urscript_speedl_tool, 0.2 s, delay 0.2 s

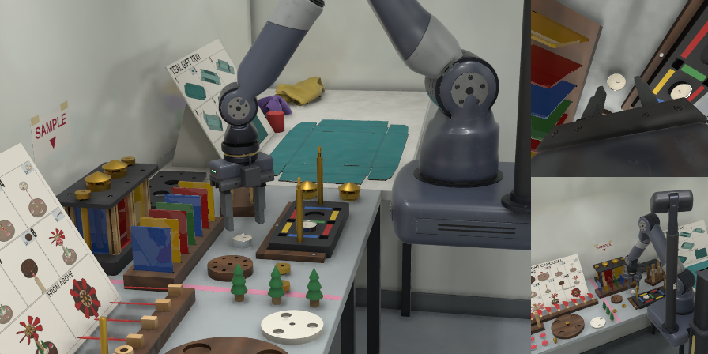R -57 572 1560, 1 100 0, 87 -1 49, 54. Base. Camera 620, -1 30 95, 100 3 0

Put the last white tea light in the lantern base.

speedl(in_tool([0.000, 0.000, 0.000, 0.00, 0.00, 0.00]), a=5)
rq_move(130)
set_base([0.000, 0.000, 0.00])
